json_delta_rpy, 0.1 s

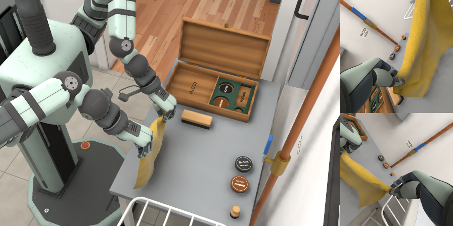R 420 -170 240, 0 0 -100, 98 19 0, 0, tips 14 38 105, 18 50 105, 3 40 105, -11 40 103. L 417 15 141, -1 1 -100, -99 15 1, 0, tips 11 -31 106, 17 -42 106, 3 -40 106, -11 -39 102. Base. Camera 659 -640 1049, -20 59 -78, 94 33 1

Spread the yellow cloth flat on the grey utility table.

{"right": {"position": {"x": 9.3, "y": -1.0, "z": -16.7}}, "left": {"position": {"x": 6.4, "y": -0.1, "z": -12.7}}}
